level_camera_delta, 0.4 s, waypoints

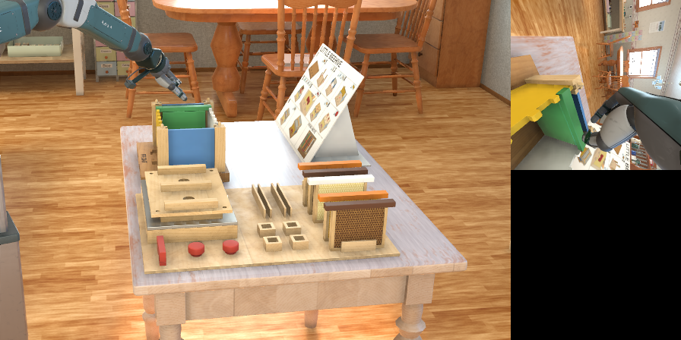R -193 619 2128, 65 75 11, -18 1 98, 11, tips 15 28 124, 16 65 126, 7 44 66. Base. Camera 804, 1 37 93, 100 -2 0

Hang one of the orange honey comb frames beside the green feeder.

R545477470500509502499t500501500i499500500m500499505 B500500500
